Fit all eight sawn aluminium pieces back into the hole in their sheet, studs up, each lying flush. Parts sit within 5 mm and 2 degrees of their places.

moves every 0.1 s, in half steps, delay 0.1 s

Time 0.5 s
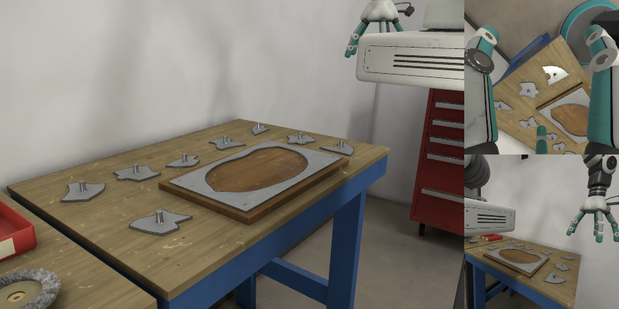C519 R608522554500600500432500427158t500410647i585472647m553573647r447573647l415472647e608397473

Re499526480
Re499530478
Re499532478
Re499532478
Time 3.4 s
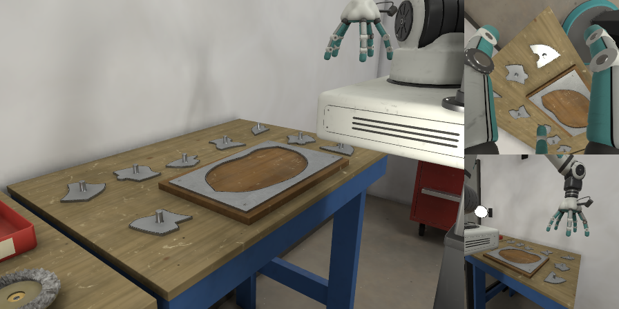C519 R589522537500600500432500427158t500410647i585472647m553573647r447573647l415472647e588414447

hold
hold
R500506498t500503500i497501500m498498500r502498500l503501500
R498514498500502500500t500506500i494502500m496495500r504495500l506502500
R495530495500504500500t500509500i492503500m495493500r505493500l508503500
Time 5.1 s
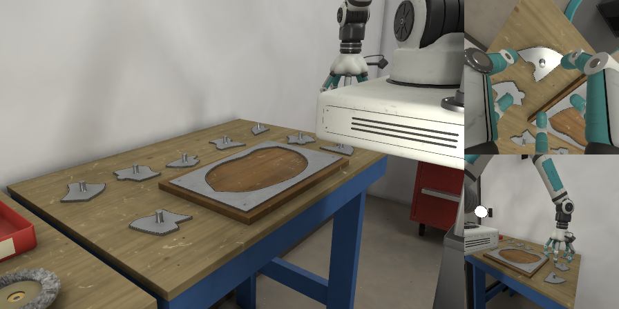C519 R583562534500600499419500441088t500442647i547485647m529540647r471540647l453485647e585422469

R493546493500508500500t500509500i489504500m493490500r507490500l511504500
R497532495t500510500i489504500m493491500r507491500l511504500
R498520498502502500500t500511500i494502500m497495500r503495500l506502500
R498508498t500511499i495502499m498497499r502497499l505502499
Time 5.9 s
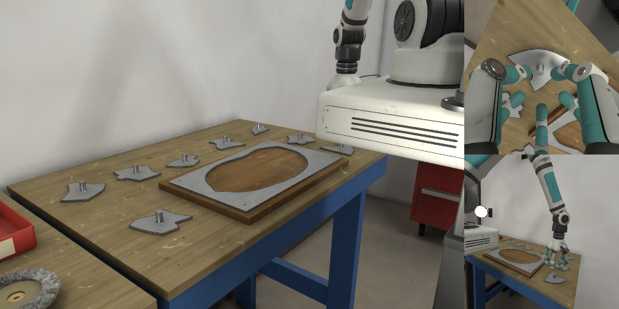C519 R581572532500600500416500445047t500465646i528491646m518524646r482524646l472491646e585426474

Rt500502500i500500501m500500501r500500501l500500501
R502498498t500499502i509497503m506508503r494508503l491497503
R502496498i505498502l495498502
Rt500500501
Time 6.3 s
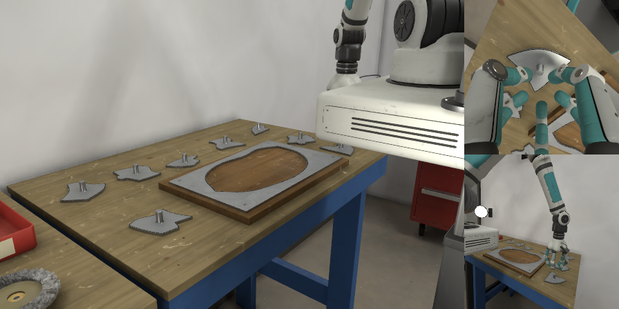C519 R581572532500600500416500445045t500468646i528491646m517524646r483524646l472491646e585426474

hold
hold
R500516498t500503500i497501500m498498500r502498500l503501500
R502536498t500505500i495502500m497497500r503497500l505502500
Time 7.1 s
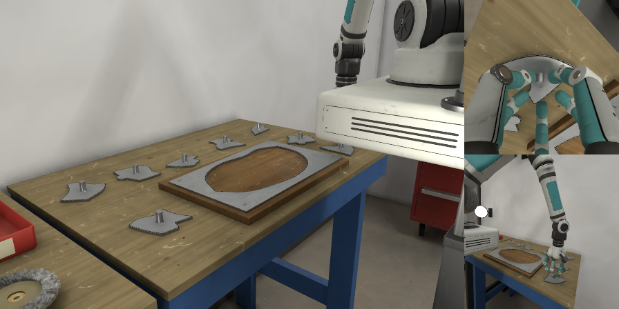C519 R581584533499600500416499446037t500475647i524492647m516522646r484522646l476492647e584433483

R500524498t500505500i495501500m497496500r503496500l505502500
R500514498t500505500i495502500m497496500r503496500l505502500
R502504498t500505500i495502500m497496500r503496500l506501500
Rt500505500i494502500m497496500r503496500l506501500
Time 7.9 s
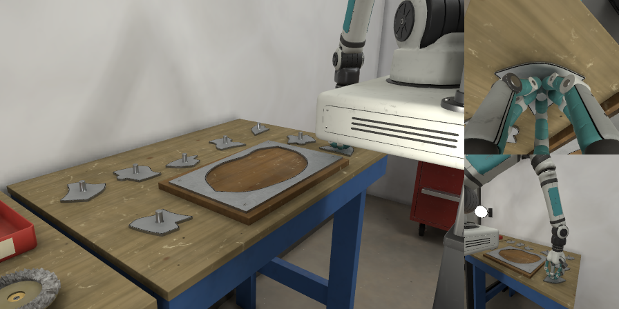C519 R581588533500600500416500446015t500486647i513496647m510513647r490513647l487496647e584435486

Ri499500500m497496500r503496500
Ri500500499m497495500r504495500l501500499
R500500498t500502499i494502497m498497498r502497498l505501497
Rt500506498i489504495m495494495r505494495l510503495
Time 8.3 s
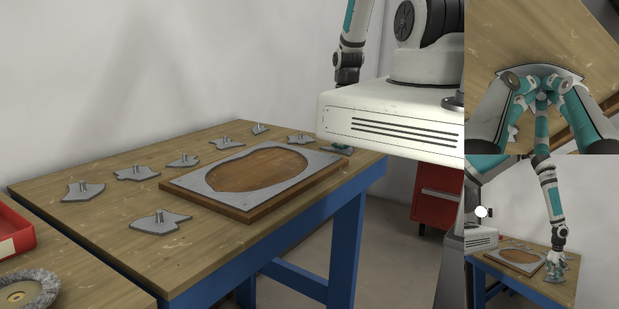C519 R581588533500600500416500446012t500483647i513495648m508510648r492510648l487495648e584435486

Rt500509496i484505492m493491492r507491492l514505492
Rt500508496i484506491m492490492r508490492l515505491
R500490498
R500474498
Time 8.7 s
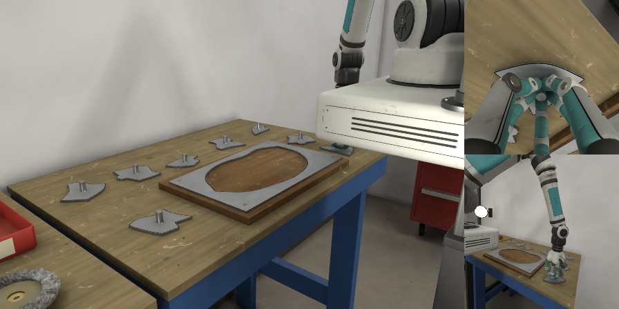C519 R581588533500600500416500446009t500487646i511496648m507509646r492510646l488496647e584435486

R493454491500504500500
R483436479500508500500
R465436462500514500500
R446450443500524500500
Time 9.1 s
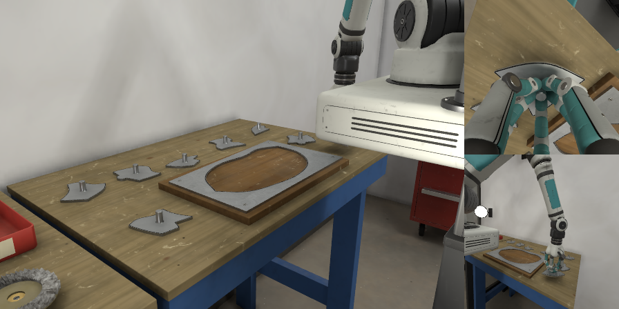C519 R577576528500600500413500451009t500487646i511496648m507509646r492510646l488496647e583427475

R432468429500530500500
R423486422500534500500
R419496417500536500500
R419498417500536502500
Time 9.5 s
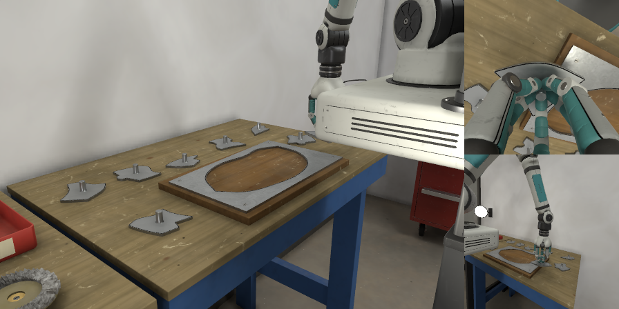C519 R559572510501600501403501477009t500487646i511496648m507509646r492510646l488496647e576421464

R417498421500536502500
R414500424498536502500
R410500428498536502500i484505490m494491493r508491493l514506491
R407498429500536502500
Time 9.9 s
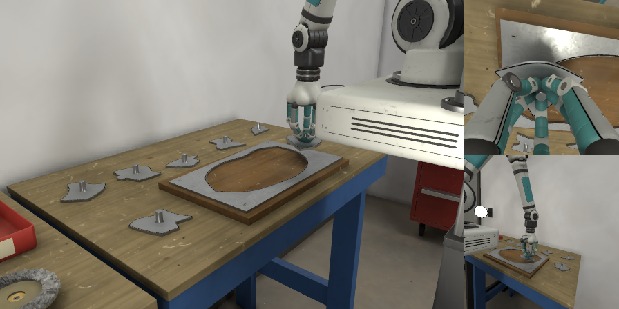C519 R542572495501600500400501501009t500487646i511496648m507509646r493510646l488496647e567419456

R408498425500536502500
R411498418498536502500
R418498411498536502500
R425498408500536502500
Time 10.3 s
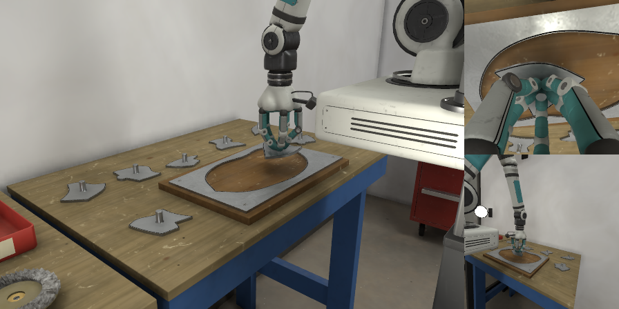C519 R523572478501600500404501528009t500487646i511496648m507510646r493510646l488497647e559419448

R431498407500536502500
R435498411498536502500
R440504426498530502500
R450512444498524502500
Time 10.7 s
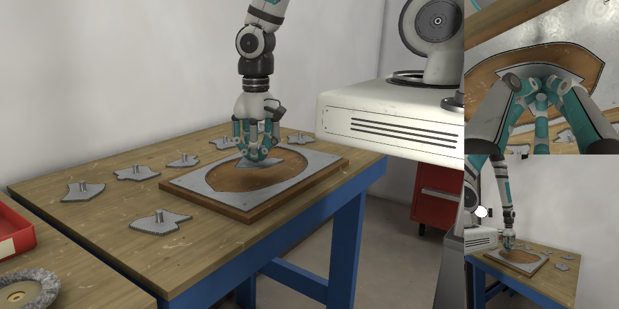C519 R507573457501600501415500553005t500488645i509497647m506508645r494509645l490497646e552420440

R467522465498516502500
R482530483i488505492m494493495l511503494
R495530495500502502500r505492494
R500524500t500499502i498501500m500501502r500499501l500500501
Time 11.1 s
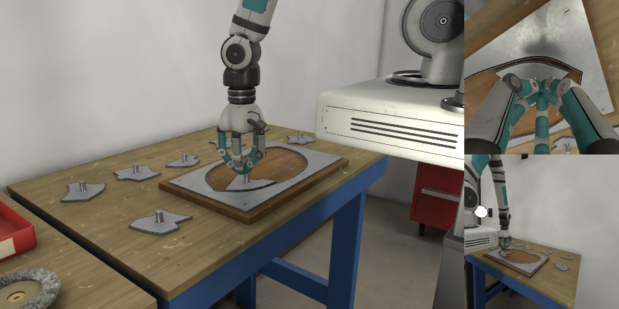C519 R503578454500600500418500557004t500489644i508497646m506508644r495508645l491497645e544423440

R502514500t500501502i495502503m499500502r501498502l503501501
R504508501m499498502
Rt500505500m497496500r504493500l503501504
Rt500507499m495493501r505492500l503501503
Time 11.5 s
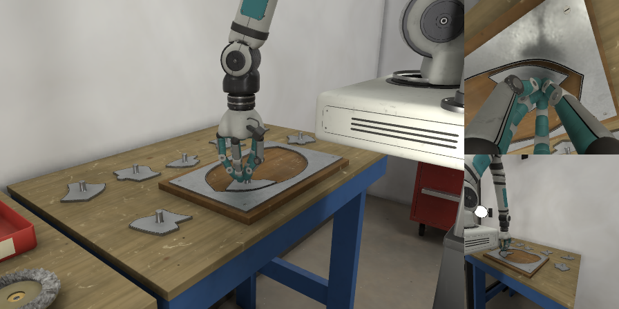C519 R503581454500600500418500557008t500487648i509497651m506509648r493511650l494498649e543425441

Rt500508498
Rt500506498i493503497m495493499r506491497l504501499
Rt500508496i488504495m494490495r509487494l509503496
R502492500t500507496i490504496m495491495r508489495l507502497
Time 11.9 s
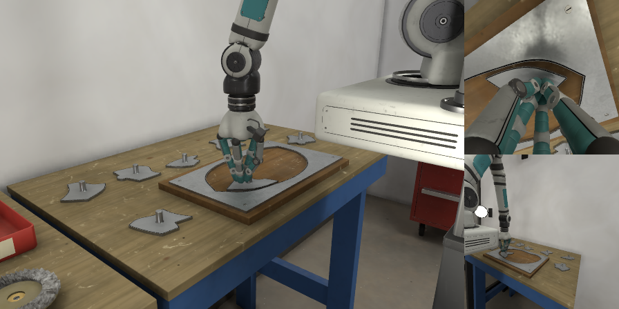C519 R503581454500600500418500557006t500488649i508497651m505508651r493510652l494498650e543425441

R502476500t500497497i501500499m501501497r502498497l496499500
R504460501t500485499i514496498m510515499r492512499l487496498
R504454501t500482499i518495495m512518496r489517495l474493499
R502462500t500484499i522494496m512516497r487518497l475493498
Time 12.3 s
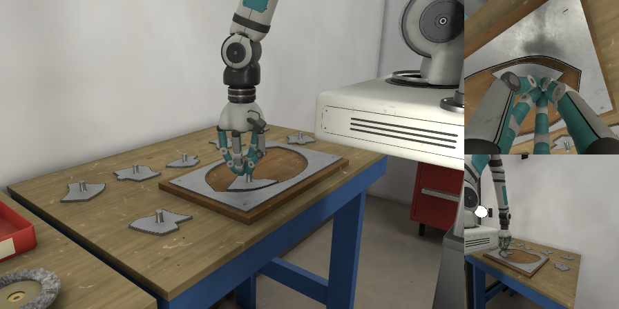C519 R504574454500600500418500557027t500475648i516494649m511517649r489516650l486495648e549421439

R502480500r492510497
Rt500497499i509498499r496504498l493497498
Ri503499500
hold
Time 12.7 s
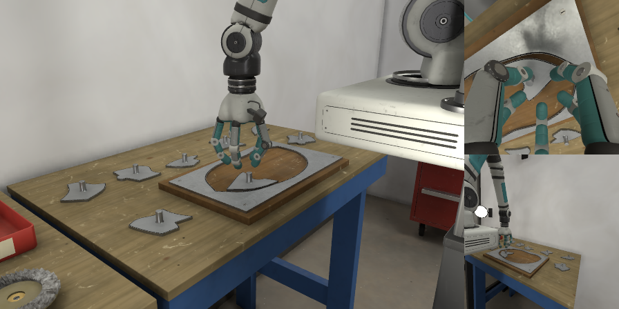C519 R504571454500600500418500557048t500467647i531490646m519526647r481526647l469490646e551420438

hold
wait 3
R504488501
R504476503
R509476507500496500500
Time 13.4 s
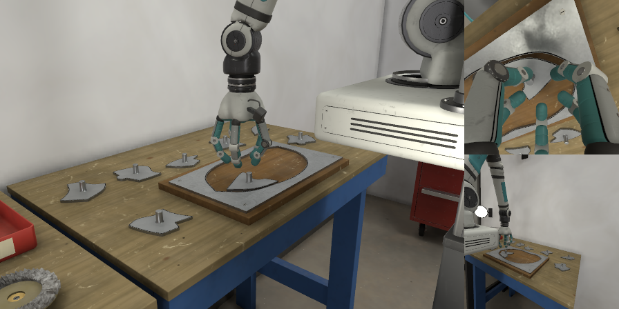C519 R504569454500600500418500557049t500467647i531490647m519526647r481526646l469490646e553419437

R516482515500492500500
R519490521500488500500
R519494523500488500500
R514498514500492500500
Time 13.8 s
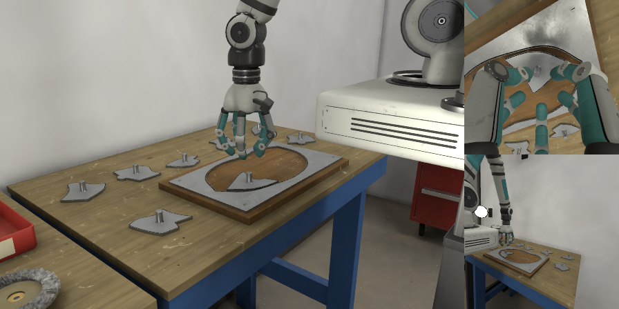C519 R507567459500600500414500550049t500467647i531490647m519526647r481526646l469490646e557417438

R507498505
hold
hold
R502518500t500502500i498501500m499498500r501499500l501500500
R502538500t500505500i495502500m497496500r503496500l504501500
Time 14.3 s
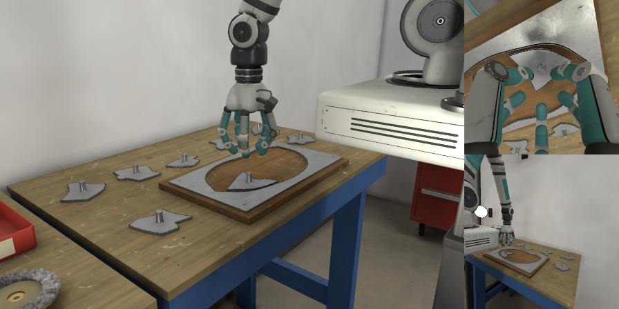C519 R507567459500600500413500550049t500467647i531490647m519526647r481526646l469490646e556418439

R500550498m497496500
R500554498t500505500i495502500m497496500r503496500l504502500
R502550500t500505500i495501500m497496500r503496500l504502500
R504540501t500505500i495501500m497496500r503496500l504502500
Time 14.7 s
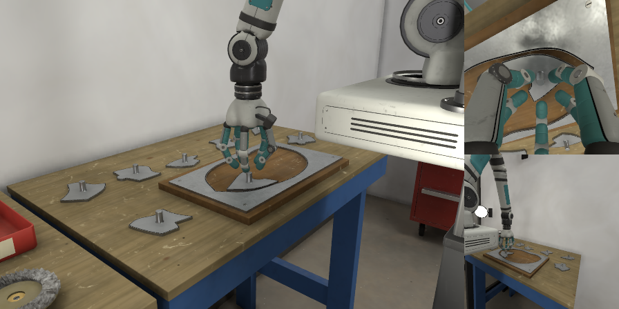C519 R507578459500600500413500550038t500473647i526492647m516522647r484522647l473491646e545424443

R504526501t500505500i495502500m497495500r503496500l504501500
R502514500t500505500i495502500m497495500r503496500l504501500
R502504500t500505500i495502500m497495500r503496500l504501500
Rt500505500i495502500m496495500r503496500l504501500
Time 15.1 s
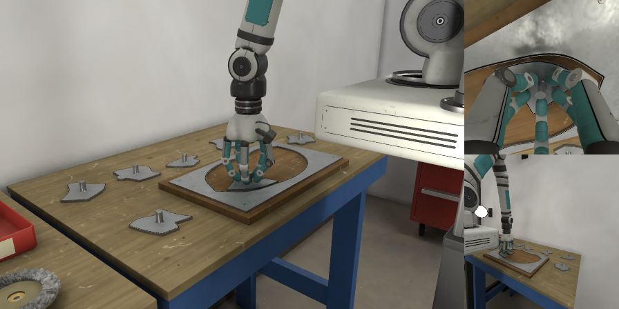C519 R507584459500600500413500550025t500480647i520494647m513517647r487517647l478493646e542426445

Rt500505500i494502500m496495500r503496500l505501500
Rt500505500i494502500m496495500r503496500l505501500
Rt500503500i494502499m496495499r503495500l505502500
Rt500499500i494502499m496495499r503495500l505502500
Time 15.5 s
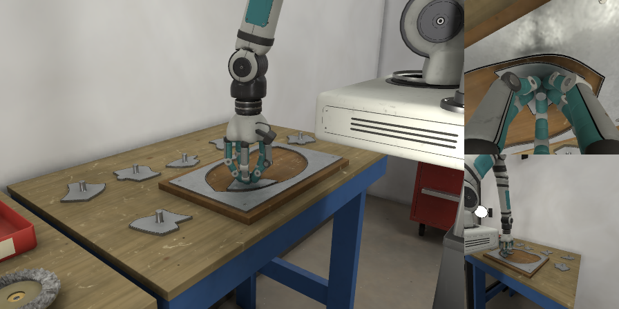C519 R507584459500600500413500550013t500485647i514496647m508511647r491513647l483494647e542426444

Ri498500500m499499499r503495500l505502500
Ri499500499r501499499l505502499
Rt500504498i495502497m497495497r504496496l504501497
Rt500508497i490504494m494491495r506492494l508503495
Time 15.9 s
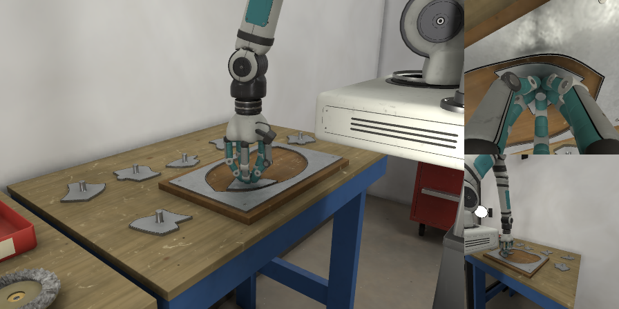C519 R507584459500600500413500550011t500485647i513495647m507510647r492510647l487495647e542426444

R502496500t500509496i487505493m492489493r508490493l510504493
R502482500
R502466498i488504493l510504494
R502452498r508490493
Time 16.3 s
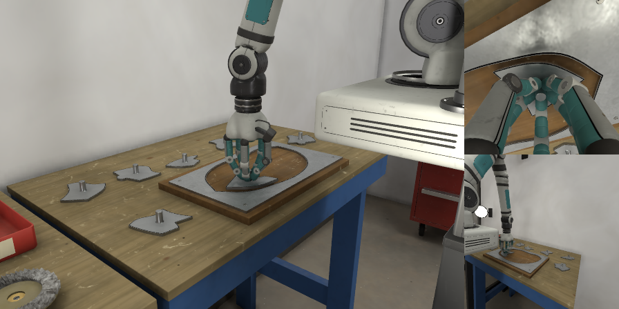C519 R507580459500600500413500550008t500486646i511496647m506509647r493510647l487495646e545424443

R501448496500502500500i487504492m492489492l511504493
R495462491500506500500t500508495r508489492
R490482484500508500500
R487502482500508500500
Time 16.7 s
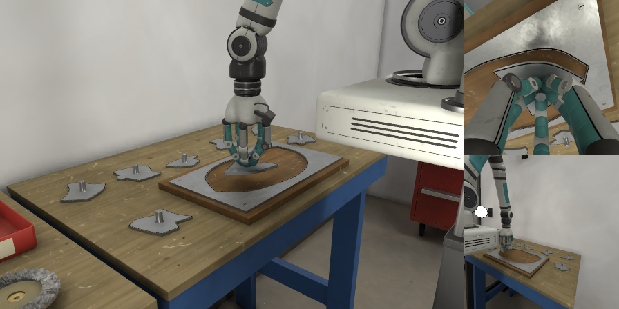C519 R505573456500600500416500554008t500486646i511496647m506509647r492509647l487495646e551420439

R486516484500508500500
R493526491
R499530496
R502526498
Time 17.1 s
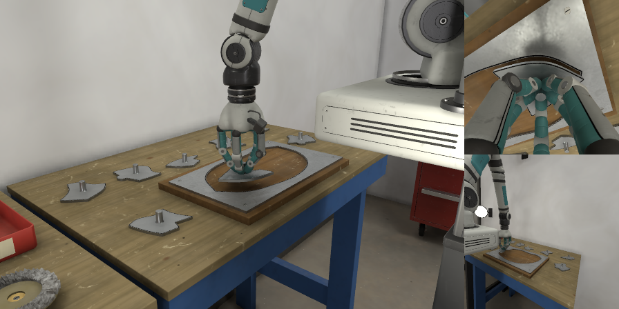C519 R504579454500600500417500556008t500486646i511496647m506509647r492509646l487495646e545423440

R504518501
R504508501
hold
hold
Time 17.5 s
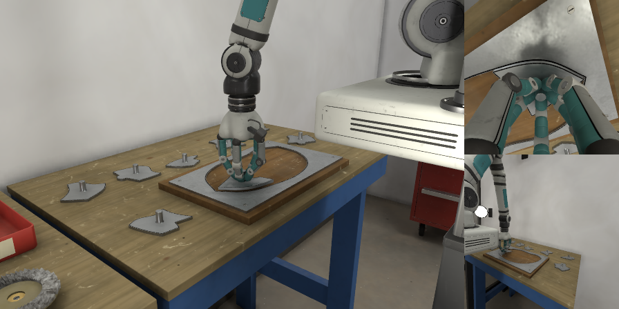C519 R504581454500600500417500556008t500486646i511496647m506509647r492509646l487495646e542425441

R501498504
R501500506
R501502504t500508496r508490493l510505494
R502504500
R502506500
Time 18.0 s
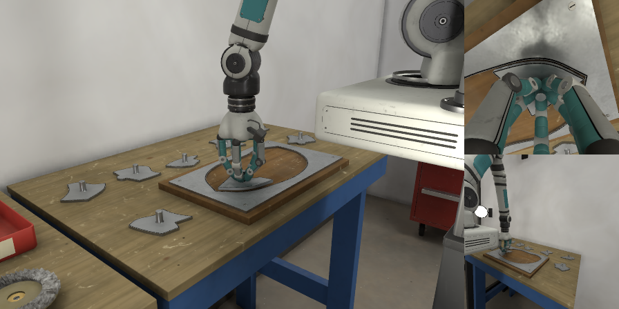C519 R503582455500600500417500556008t500486646i511496647m506509647r493509647l487496646e542426442

R502506500
R502504498
R504502499
R504502499
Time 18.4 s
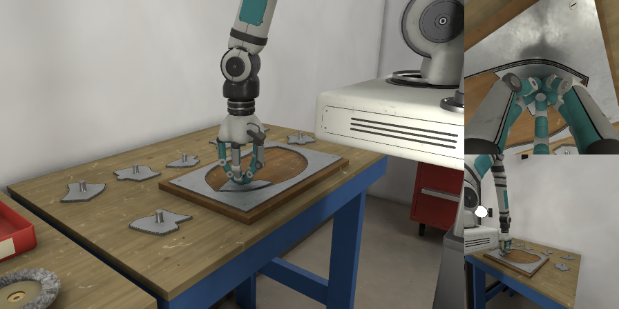C519 R503583455500600500417500556008t500486646i511496647m506509647r493510647l487496646e540426442

R502502498
R502502500
hold
hold
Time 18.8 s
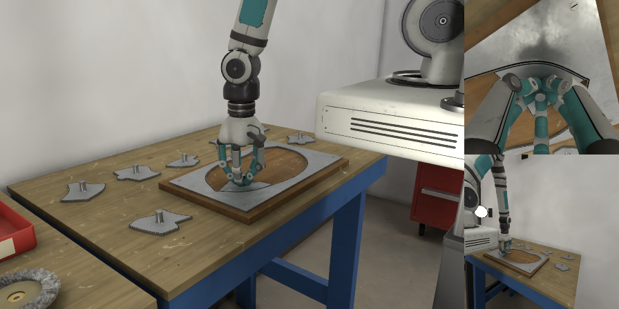C519 R503584455500600500417500556008t500486646i511496647m506509647r492510647l487496646e540427442

R502498500t500506497i490503494m494491494r506492495l508503496
R502496500t500502499i497501498m498497498r502497498l503501499
Rt500499500i501500500m500501500r500501500l499500500
hold
Rt500499500m500501500r500501500
R504494499i501500499m500500499r500501499l499500499
R504480501t500497499i503499499m502502499r498502499l497499499
